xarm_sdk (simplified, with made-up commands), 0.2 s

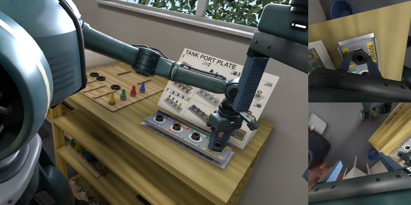R 383 -290 1226, 0 0 -100, 0 100 0, 110. L 592 61 905, 0 0 -100, -97 -24 0, 43. Base. Camera 198 -449 1341, 24 85 -46, 97 -20 13
right.set_servo_cartesian([383.2, -290.5, 1225.6, -180.0, 0.0, 180.0])
right.set_gripper_position(850)
left.set_servo_cartesian([591.8, 60.9, 905.4, 179.8, -0.1, -76.0])
left.set_gripper_position(336)
base.move(0.0, 0.0, 0.0)

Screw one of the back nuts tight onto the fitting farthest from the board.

right.set_servo_cartesian([383.1, -290.5, 1225.6, -180.0, 0.0, 180.0])
left.set_servo_cartesian([591.6, 60.7, 905.6, 179.8, -0.1, -85.5])
left.set_gripper_position(274)
base.move(-0.1, 0.0, 0.0)
